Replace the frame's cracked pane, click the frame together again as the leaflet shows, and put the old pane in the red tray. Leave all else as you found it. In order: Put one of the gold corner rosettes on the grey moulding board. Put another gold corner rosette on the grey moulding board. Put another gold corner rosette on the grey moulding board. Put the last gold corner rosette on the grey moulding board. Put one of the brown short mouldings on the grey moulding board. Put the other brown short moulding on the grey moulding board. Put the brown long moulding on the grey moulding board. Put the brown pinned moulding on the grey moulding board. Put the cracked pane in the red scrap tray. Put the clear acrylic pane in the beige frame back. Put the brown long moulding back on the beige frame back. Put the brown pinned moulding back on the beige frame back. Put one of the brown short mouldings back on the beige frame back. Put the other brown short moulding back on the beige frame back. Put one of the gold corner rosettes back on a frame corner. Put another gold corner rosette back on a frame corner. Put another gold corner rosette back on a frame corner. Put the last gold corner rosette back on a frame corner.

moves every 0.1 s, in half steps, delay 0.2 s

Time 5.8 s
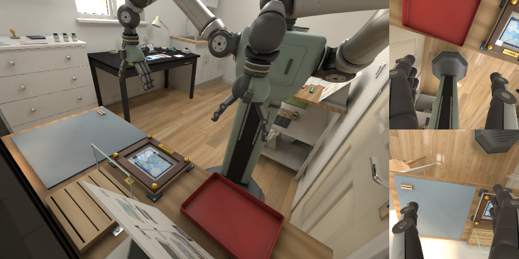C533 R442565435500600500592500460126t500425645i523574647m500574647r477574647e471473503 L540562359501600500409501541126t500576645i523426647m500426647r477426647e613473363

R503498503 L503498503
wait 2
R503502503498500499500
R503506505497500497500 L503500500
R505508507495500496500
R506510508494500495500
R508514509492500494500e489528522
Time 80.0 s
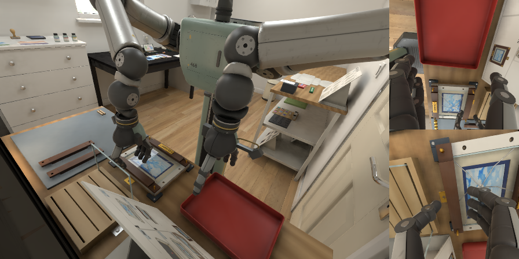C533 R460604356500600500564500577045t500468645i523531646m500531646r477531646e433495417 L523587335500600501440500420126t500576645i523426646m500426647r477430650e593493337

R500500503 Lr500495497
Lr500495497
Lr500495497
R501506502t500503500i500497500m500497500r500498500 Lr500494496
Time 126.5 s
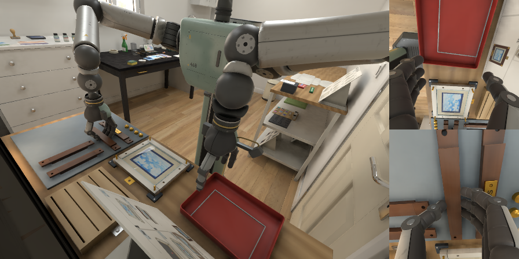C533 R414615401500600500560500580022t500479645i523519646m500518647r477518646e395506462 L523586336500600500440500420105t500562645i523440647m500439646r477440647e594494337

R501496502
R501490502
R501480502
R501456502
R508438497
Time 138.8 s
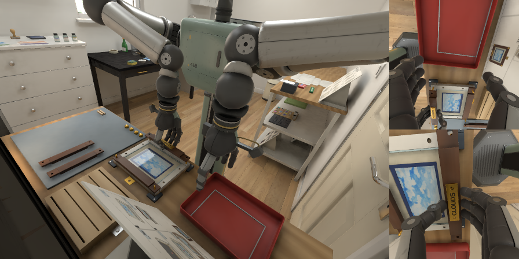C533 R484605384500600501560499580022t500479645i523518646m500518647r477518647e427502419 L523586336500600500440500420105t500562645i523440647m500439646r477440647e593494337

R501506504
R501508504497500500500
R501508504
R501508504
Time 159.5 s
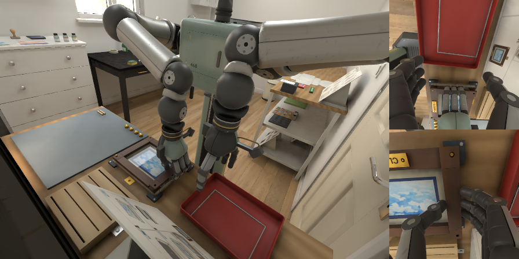C533 R492608354504600502581498441022t500479645i523519646m500518647r477518647e445511406 L523586336500600500440500420105t500562645i523440647m500439646r477440647e593495337

R498502504502500499500
R498508504
R500510503
R501510502
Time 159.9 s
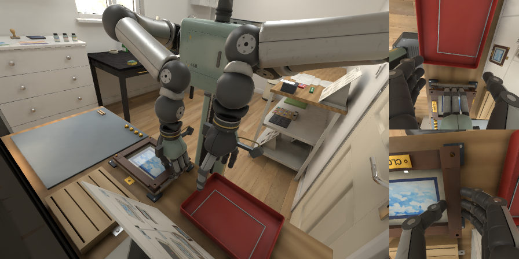C533 R492608355506600504581497441022t500479645i523519646m500518647r477518647e445511407 L523586336500600500440500420105t500562645i523440647m500439646r477440647e593495337

R501506502
R501506502
R501506502
R502504503
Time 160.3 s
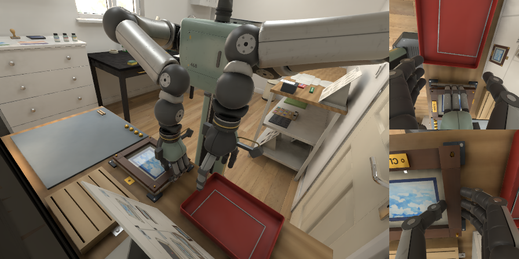C533 R492610355506600504581497441022t500479645i523519646m500518647r477518647e445512406 L523586336500600500440500420105t500562645i523440647m500439646r477440647e593495337

hold
R502504503
R502506503
R501506502
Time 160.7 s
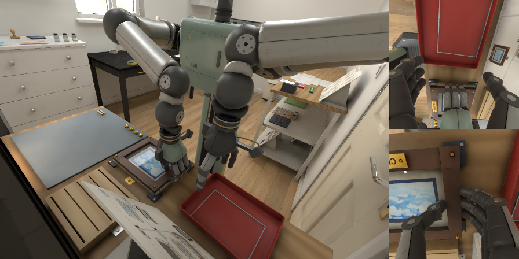C533 R492611355506600504581497441022t500479645i523519646m500518647r477518647e445513406 L523586336500600500440500420105t500562645i523440647m500439646r477440647e593495337

R500498503
hold
R501500502
hold
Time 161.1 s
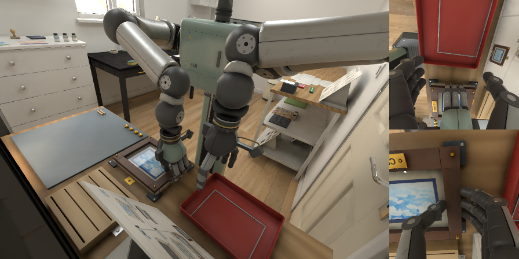C533 R492611355506600504581497441022t500479645i523519646m500518647r477518647e445513406 L523586336500600500440500420105t500562645i523440647m500439646r477440647e593495337

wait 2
R502498503t500510497i500495499m500494498r500494498
Rt500502500i500499500m500499500r500499500
Rt500499500i500501500m500501500r500501500
hold
R501498504t500500499i500501500m500501500r500501500
R500496503t500500499i500502500m500502500r500501500
R500488503t500497500i500504500m500504500r500504500
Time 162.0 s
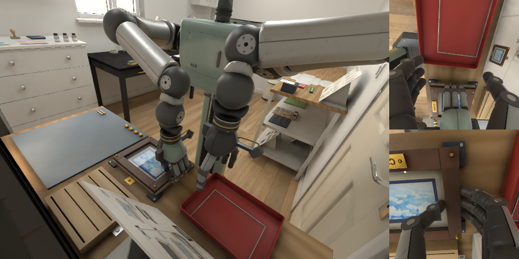C533 R492611355506600504581497441025t500476645i523520646m500519647r477519647e445513406 L523586336500600500440500420105t500562645i523440647m500439646r477440647e594495337

R498476504500498500500t500492500i500508500m500509500r500509500
R491466509500490500500t500489500i500509500m500510500r500511500
R486462512500482500500t500493500
R485462513500480500500t500497500
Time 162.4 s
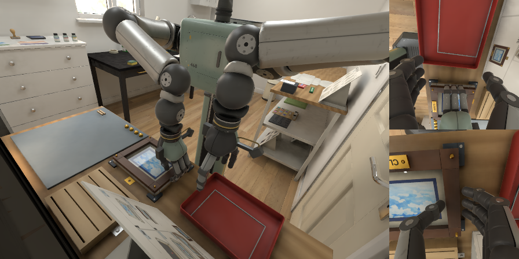C533 R492608355506600504581497442031t500474645i523523646m500523647r477522647e445511406 L523586336500600500440500420105t500562645i523440647m500439646r477440647e594495337

R489470513500484500500
R493484507500492500500
hold
hold
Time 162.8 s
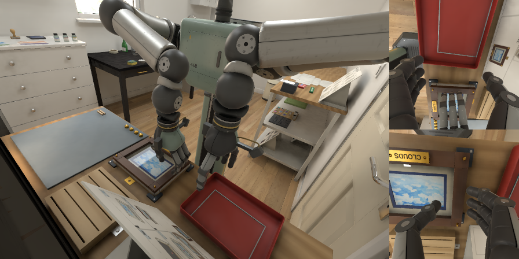C533 R490601357506600505588497453045t500467645i523530647m500530647r477530647e442506409 L523586336500600500440500420105t500562645i523440647m500439646r477440647e593495337

hold
hold
hold
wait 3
R499498506t500498501i500504501m500502500r500504501
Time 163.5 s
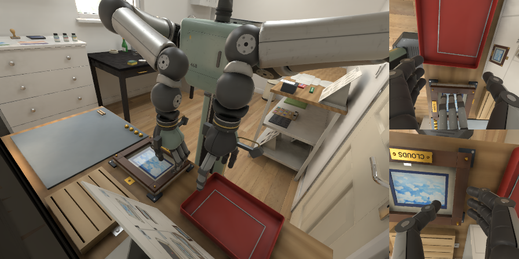C533 R490601357506600505588497453045t500468645i523530647m500531647r477531647e442506409 L523586336500600500440500420105t500562645i523440647m500439646r477440647e593495337

Rt500488503i500517502m500512502r500521502
R500498503t500476504i500545498m500528503r500548496
Rt500465501i500560488m500538500r500559487
Rt500468498i500555482m500533497r500548484
Rt500477496
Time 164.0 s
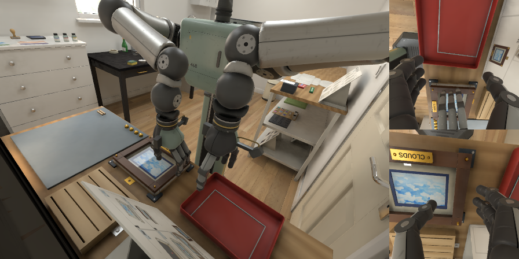C533 R489601357506600505588497453076t500454649i523557649m500548650r477560649e442506409 L523586336500600500440500420105t500562645i523440647m500439646r477440647e593495337

Rt500487497i500515489r500512492
Rt500491497i500506495r500508493
Rt500495499r500506495
R494498509500494500500t500506499m500497500
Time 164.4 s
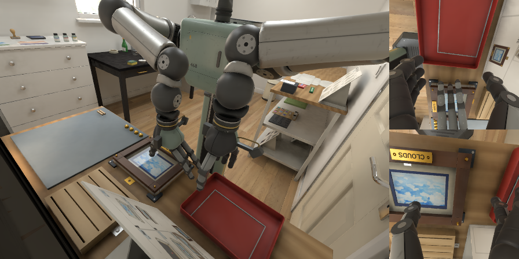C533 R490601357506600505588497453126t500428646i523600631m500574647r477597633e442506409 L523586336500600500440500420105t500562645i523440647m500439646r477440647e593495337

R488500521499486498500t500512500m500493500
R479500532499478498500m500490500
R470502544500470497500t500509499m500489500
R466502549499466496500t500507499m500489499
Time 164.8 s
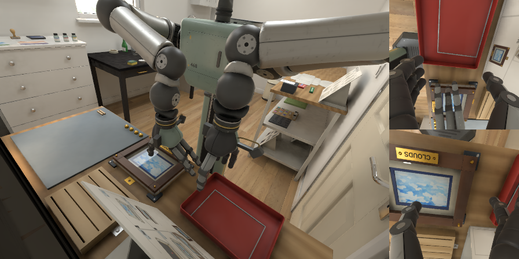C533 R488601360506600505592497460118t500433646i523602629m500569647r477603629e440505410 L523586336500600500440500420105t500562645i523440647m500439646r477440647e593495337

R467502550498466497500t500507500m500489500e459486529
R469502549499466498500t500506500m500489500e465484527
R469502549500466497500t500506500m500489500e468486528
R466502549500464497500t500506500m500488498e465490530
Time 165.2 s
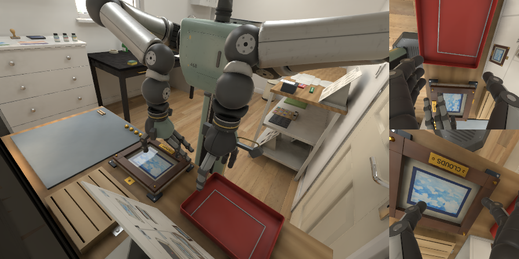C533 R481602370506600505599495484097t500441645i523602629m500555647r477603629e431503416 L523586336500600500440500420105t500562645i523440647m500439646r477440647e594495337

R464502550500464497500t500507499m500488493e464490533
R467502550498466497500t500508499m500489489
R469504549498466497500t500508499m500489486
R468502548500466497500t500509496m500490490
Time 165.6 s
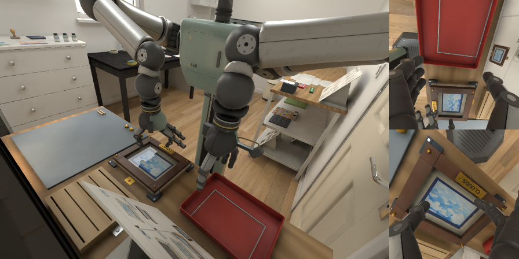C533 R474603380507600506599493511075t500448645i523602629m500540643r477603629e423500423 L523586336500600500440500420105t500562645i523440647m500439646r477440647e594495337

R468502548500466497500t500509493m500490494
R467502550499464498500t500509490m500495498
R467504550499464498500t500509487
R466502549499466498500t500510490m500496500
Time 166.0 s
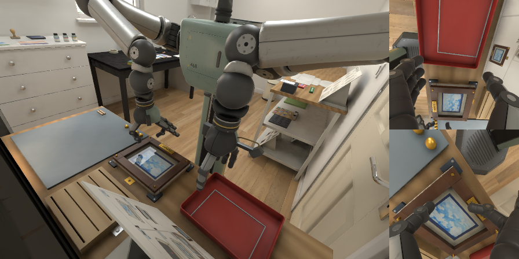C533 R466604391507600507591491539050t500460639i523602629m500527631r477603629e414498433 L523586336500600500440500420105t500562645i523440647m500439646r477440647e594495337

R466502549500466497500t500509493
R469502549500466497500t500508498e476488539
R469504549499466498500t500504501m500499500
R468510548499466498500t500500502i500499501m500495498r500498501
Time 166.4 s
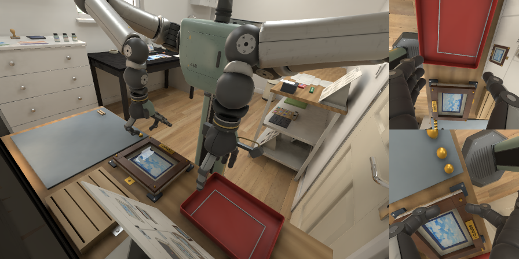C533 R459604400507599508580490559037t500470628i523602629m500524631r477603629e409497439 L523586336500600500440500420105t500562645i523440647m500439646r477440647e594495337

R469526546499468496500t500503500i500501500m500499500r500499500
R477538536499474498500m500501500r500501500
R488544518500486500500m500502501
R496536508r500501500
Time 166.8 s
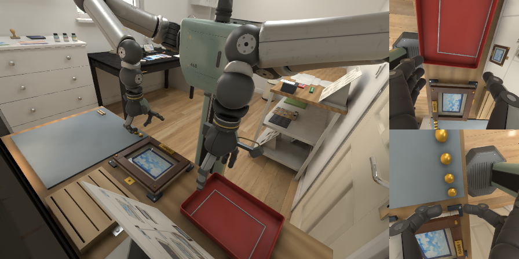C533 R452610410507599508561490578031t500473629i523603629m500522630r477601630e403498448 L523586336500600500440500420105t500562645i523440647m500439646r477440647e594495337

R500516503
R501502502
hold
hold
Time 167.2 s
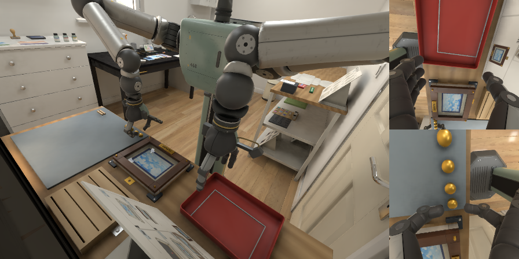C533 R452615411506599509560489580031t500475629i523602630m500523631r477603629e403502447 L523586336500600500440500420105t500562645i523440647m500439646r477440647e594495337

R503512500t500503500i500501499m500496500
R504524499t500505500m500495500
R503522500m500495500
R501514502t500504500m500495500
